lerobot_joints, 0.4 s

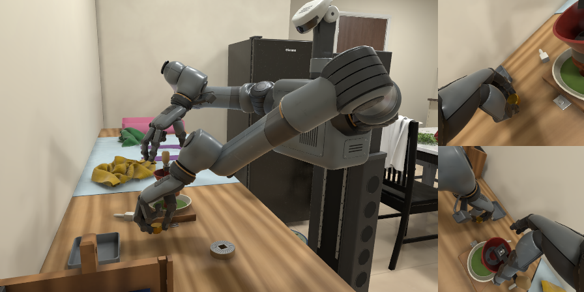R joints 58 72 -38 120 -111 80 -132, 498 -121 986, -1 0 -100, 98 19 -1, 96, tips 17 -13 122, 29 106 123, 6 107 125, -13 40 67. L joints 97 53 -111 114 45 -43 88, 583 20 846, 1 0 -100, -94 34 -1, 19, tips 17 -30 123, 25 -67 124, 6 -63 123, -14 -43 56. Torso joints 570. Base. Camera 805 707 1204, -48 -85 -22, -87 49 1
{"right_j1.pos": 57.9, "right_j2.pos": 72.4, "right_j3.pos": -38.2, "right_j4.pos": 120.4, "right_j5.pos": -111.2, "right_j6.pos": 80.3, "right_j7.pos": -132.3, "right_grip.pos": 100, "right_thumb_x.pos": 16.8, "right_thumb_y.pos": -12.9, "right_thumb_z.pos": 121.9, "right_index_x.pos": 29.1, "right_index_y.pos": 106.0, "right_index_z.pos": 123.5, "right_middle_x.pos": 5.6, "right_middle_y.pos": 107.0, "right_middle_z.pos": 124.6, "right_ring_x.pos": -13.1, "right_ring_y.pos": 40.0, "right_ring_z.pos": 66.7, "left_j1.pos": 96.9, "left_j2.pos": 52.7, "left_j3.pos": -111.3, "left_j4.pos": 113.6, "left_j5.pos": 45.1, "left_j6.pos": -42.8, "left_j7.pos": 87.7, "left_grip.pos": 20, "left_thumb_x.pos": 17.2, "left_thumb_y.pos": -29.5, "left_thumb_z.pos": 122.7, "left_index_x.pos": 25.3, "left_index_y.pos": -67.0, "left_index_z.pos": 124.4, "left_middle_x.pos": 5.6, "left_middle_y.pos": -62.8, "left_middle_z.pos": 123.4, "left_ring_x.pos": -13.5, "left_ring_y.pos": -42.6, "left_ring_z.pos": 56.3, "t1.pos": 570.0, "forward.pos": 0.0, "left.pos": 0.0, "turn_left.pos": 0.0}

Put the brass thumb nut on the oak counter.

{"right_j1.pos": 57.2, "right_j2.pos": 72.7, "right_j3.pos": -38.3, "right_j4.pos": 120.7, "right_j5.pos": -111.6, "right_j6.pos": 79.6, "right_j7.pos": -132.1, "right_grip.pos": 100, "right_thumb_x.pos": 16.8, "right_thumb_y.pos": -12.7, "right_thumb_z.pos": 121.9, "right_index_x.pos": 29.1, "right_index_y.pos": 105.9, "right_index_z.pos": 123.5, "right_middle_x.pos": 5.6, "right_middle_y.pos": 107.0, "right_middle_z.pos": 124.6, "right_ring_x.pos": -12.9, "right_ring_y.pos": 40.0, "right_ring_z.pos": 66.4, "left_j1.pos": 94.0, "left_j2.pos": 50.9, "left_j3.pos": -112.2, "left_j4.pos": 111.6, "left_j5.pos": 40.9, "left_j6.pos": -42.0, "left_j7.pos": 90.2, "left_grip.pos": 4, "left_thumb_x.pos": 23.2, "left_thumb_y.pos": -66.5, "left_thumb_z.pos": 104.7, "left_index_x.pos": 23.3, "left_index_y.pos": -45.6, "left_index_z.pos": 116.6, "left_middle_x.pos": 5.6, "left_middle_y.pos": -48.8, "left_middle_z.pos": 116.4, "left_ring_x.pos": -13.3, "left_ring_y.pos": -41.8, "left_ring_z.pos": 57.0, "t1.pos": 569.9, "forward.pos": 0.0, "left.pos": 0.0, "turn_left.pos": 0.0}
